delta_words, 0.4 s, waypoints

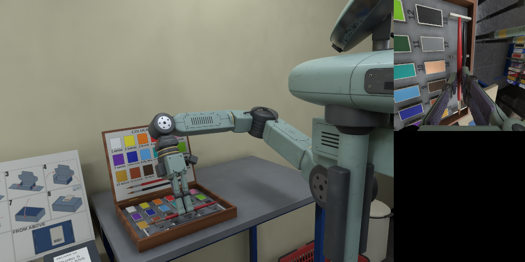R -59 365 714, 23 88 -41, 44 -47 -77, 9. Base. Camera 422, -1 20 98, 100 6 0

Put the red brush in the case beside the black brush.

R right 1 down 18 away 1 close 3
